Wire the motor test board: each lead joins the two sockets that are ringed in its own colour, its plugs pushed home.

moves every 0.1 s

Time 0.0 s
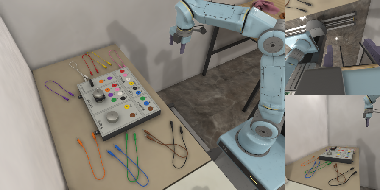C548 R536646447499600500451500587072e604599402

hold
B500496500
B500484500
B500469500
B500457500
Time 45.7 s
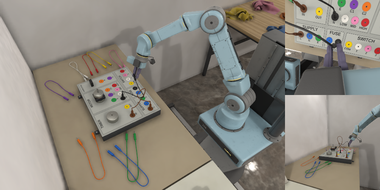C548 R482696458469586460420500560010e567614461

R498530507490491507500
R500521503493493505500
R501512500496496503500
R501506500
hold
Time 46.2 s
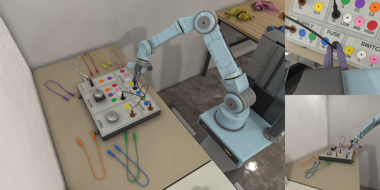C548 R481707461467578447414499551010e565624474

hold
hold
hold
R499504500
R499507500500500499500
R500507500
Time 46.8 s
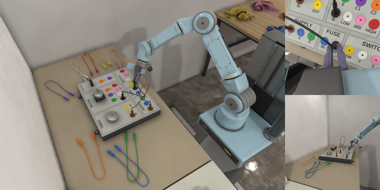C548 R481709461468579447414500551010e565624474

R500505500
R500506500
R500508500
R500511500
R500514500
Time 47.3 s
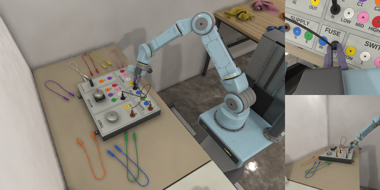C548 R481713461468579447414500552010e564626476

R500513500501500499500
R500510500
R500507500
R500503500500500499500
hold
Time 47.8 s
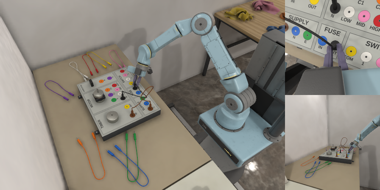C548 R481713461468578447414500552010e563627476

hold
R500503500501500499510
hold
R500502500
hold
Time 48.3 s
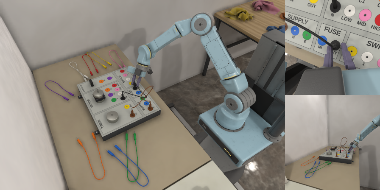C548 R481714461468579447414500552021e563627476

hold
hold
R502495502
R504488504
R508476505503499498500
R509466503507497496500
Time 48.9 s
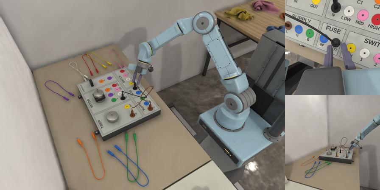C548 R483709462469580449414500551021e565624474

R505461494511495494500
R501463485514494492500
R497470472516494492500
R496478463516493492500
R494487459516493492500
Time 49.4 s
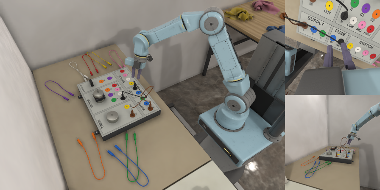C548 R484691452485594469409500542021e565612453

R494492457516494493500
R494494456517494493500
R494496456517493493500
R494499457517493494500
R494500456517493495500
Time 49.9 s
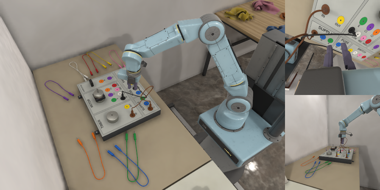C548 R481688428500600499405500531021e558610433

R494500455517493495500
R494502456517494495500
R494503456517494496500
R494506457518493496500
R494509457518493496500
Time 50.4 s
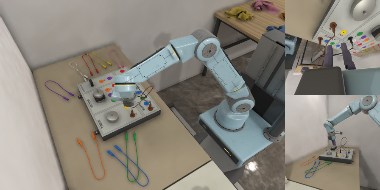C548 R478689404506595531402500519021e548616413

R494512458517494497500
R495518462517493498500
R496525465518493498500e482527460
R497533473518493498500e482530463
R498539482518494499500
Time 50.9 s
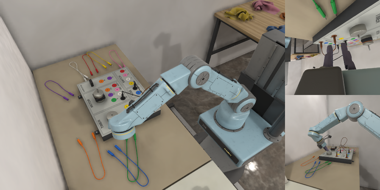C548 R475701385504579561400500507021e538630391

R498541486518494499500
R499541488517493499500
R500534493514494500500
R500523498510496501500
R500513500
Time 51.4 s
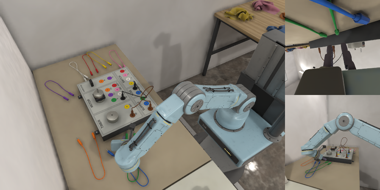C548 R475720380497559581400500497021e533645375

R500506500
R500501500500500500500
hold
R500500500
hold
hold
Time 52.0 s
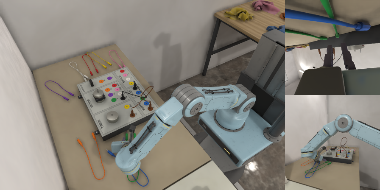C548 R475721380497558582400500497021e533647375

hold
R497502506
R494505512
R495510514
R498514511
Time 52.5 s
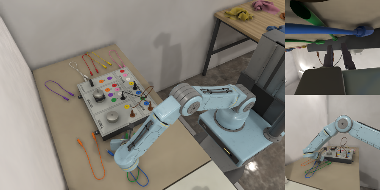C548 R473724384497558582400500497021e531647377

R499513507
R499509504
R500504501
hold
hold
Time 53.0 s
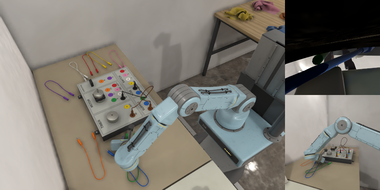C548 R473728385497558582400500497021e530649377

R500500500500500500479
hold
hold
hold
hold
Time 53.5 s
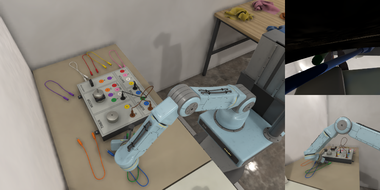C548 R473728385497558582400500497011e530649377

hold
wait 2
R500495500
R500489499
R499478500496500500500e505484510
R498469501492500499500e507476519
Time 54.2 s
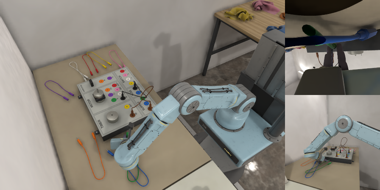C548 R473723385497559580400500496010e531646379

R497462505487501499500
R497462507483501500500
R496461510481501500500
R496462512481501499500
R494464515481501499500
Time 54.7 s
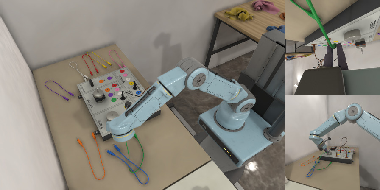C548 R471702389499581559400500497010e537629395

R492465520481501500500
R490470524481501500500
R489475528481501500500
R487482532481501500500
R487488534481501500500
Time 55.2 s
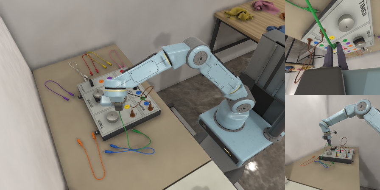C548 R466687403500596527400500499010e541622415

R486493536481501500500
R486497537481501500500
R486501537481501500500
R487505536481501500500e492516542
R488510534481501500500
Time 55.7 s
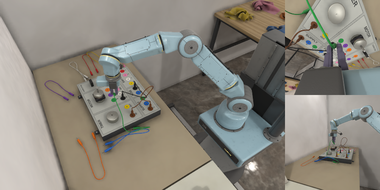C548 R458686422500600492400500500010e538626436

R488516533481501500500
R491522527481501500500
R493527522481501500500
R495530518481501500500
R496531515482501501500
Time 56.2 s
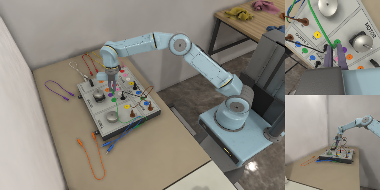C548 R453698437500590457400500501010e534640456

R498525509485501501500
R500518505489501500500
R500510502494500500500
R500505501
R500501499
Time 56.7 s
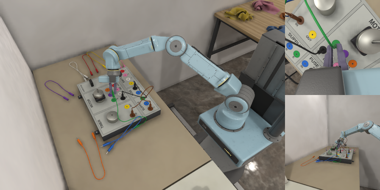C548 R453707440499582442400500502010e533649464

hold
hold
hold
R499503500
R499506500
R499507499
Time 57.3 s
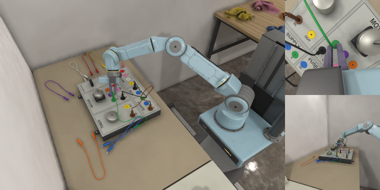C548 R452708440499582442400500502010e532649464

R500505499
R500506500
R500506501
R500505500
hold
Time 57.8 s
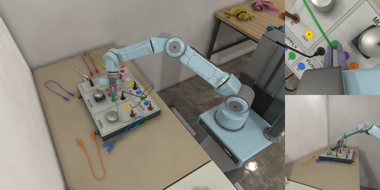C548 R452711439499582442400500502010e532651464

hold
hold
R500507500
R500513499501500500500
R500513499
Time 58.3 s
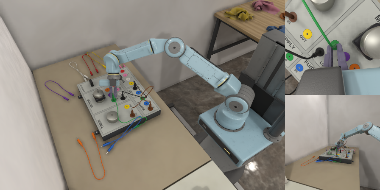C548 R452713439498582443400499502010e532651464

R500510499
R500506500
R500503499
hold
R500502499
R500502499500500500500
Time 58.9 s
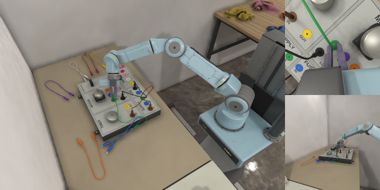C548 R452713439498582443400499502010e532651465

hold
hold
R500502499500500499510
hold
hold
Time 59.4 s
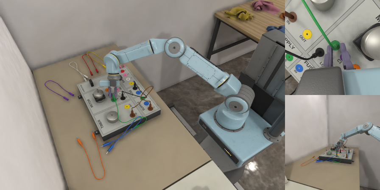C548 R452714439499582442400500502021e532652465

hold
hold
hold
R500498502
R501494503500499500500
R502488506502496500500
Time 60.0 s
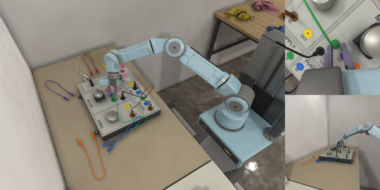C548 R453712440499582443400500501020e532651465

R503483508504493500500
R504479507506490499500
R504478505508486499500
R505478501509484500500
R506479498509484500500
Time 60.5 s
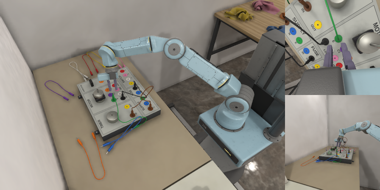C548 R455700443511589456402501478021e530648458

R507479495509484501500
R506480491509484501500
R509483489509484501500
R510486487508484502500
R512489486508485503500
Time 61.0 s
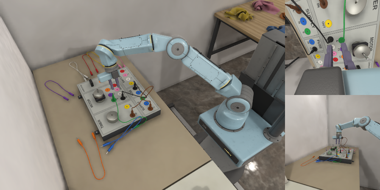C548 R460691437519595475413504451021e531641449

R512491484508484503500
R513493483508484503500
R513495482508484504500
R513496482507484505500
R513497482507484505500
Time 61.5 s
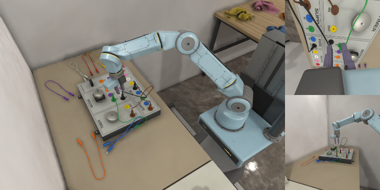C548 R467688428515599495431507428021e538629442

R513498482507484506500
R513499482506484506500
R513500482506484506500e516484495
R513501482506484506500
R513501482505484507500
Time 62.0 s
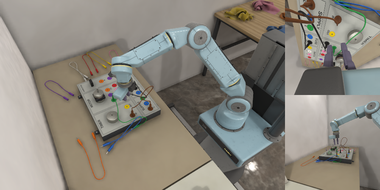C548 R474688418503599510455511411020e547619438

R513502482504484507500
R513505483504484507500
R512507483504483508500
R512509483503483508500
R511511484503484508500
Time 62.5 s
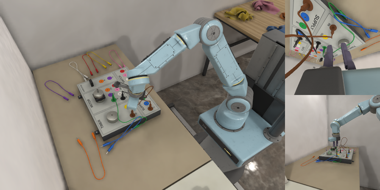C548 R481692409484598516483513402021e555612435

R510513485503484509500
R509516487502483509500
R508518490501483508500
R505520492501484508500
R504521493500484509500
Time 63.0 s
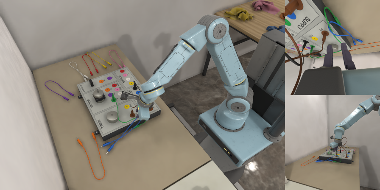C548 R484702403464593511512516402021e560609433

R504521493500483509500
R505521494499483508500
R504521494499484508500
R503518497499487507500
R503514498499489505500
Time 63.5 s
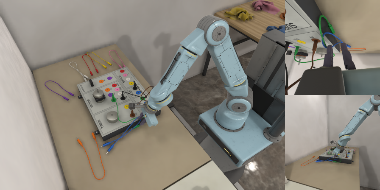C548 R486712400449586498536519409021e559609430

R503513500499490504500
R502513500498491504500
R501511500498491504500
R501508501499492503500
R500505501500496502500
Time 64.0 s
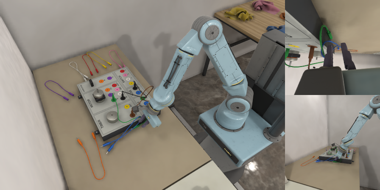C548 R487718401445583488549520415021e556612436

hold
hold
R500500500
hold
hold
R503496502
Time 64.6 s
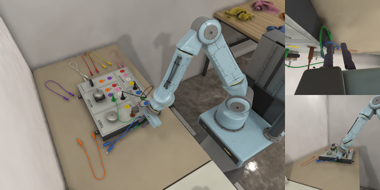C548 R487718401445582488549520415021e555613438

R507492504501500501500
R513485508502501501500
R516482512502501501500
R510487514503501501500
R502498515503501501500
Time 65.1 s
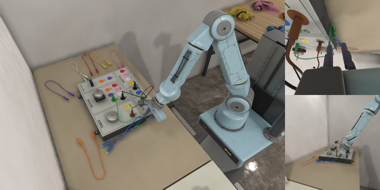C548 R493712406443582492547525415020e565606436

R494507509
R492511505501501500500
R493510501
R496506499
R498503500
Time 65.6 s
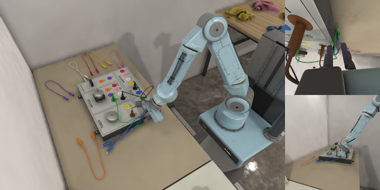C548 R489716408442582494546526415020e561609438

hold
R500500500
R500500500500500500480
R500500500
hold
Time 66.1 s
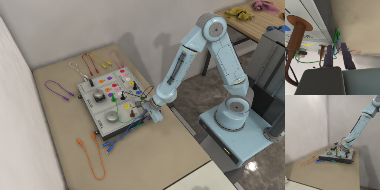C548 R489716408442582494546526415020e560610439

hold
hold
hold
hold
hold
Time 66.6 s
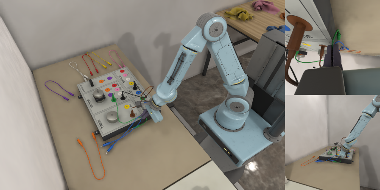C548 R489716408442582494546526415002e560610438

R501500498500504500500
R503500496500508500500
R507501492501513500500e497499490
R510501490500517500500e496500486
R511501488500519500500
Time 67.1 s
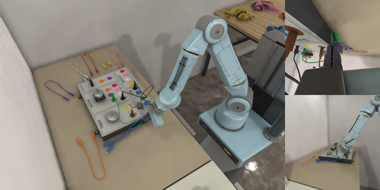C548 R493716405442582506526526407002e559609434

R511501487501518500500
R511502487501518500500
R511502487500519500500
R509501490500518500500
R506500493500517500500
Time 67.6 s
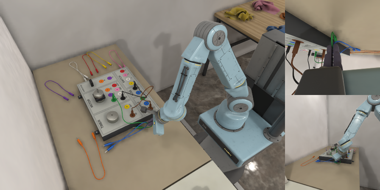C548 R498717398448581525494526404002e556610424

R503500496500514500500
R502500498500511500520
R501500499500506500500
hold
hold
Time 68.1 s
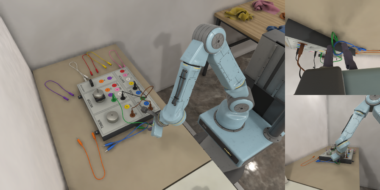C548 R499717397452582532481526405022e554611420

hold
hold
R497501503498497502504e499501508
R493503505495494504500
R490504507492491505500
R488506508491488506500
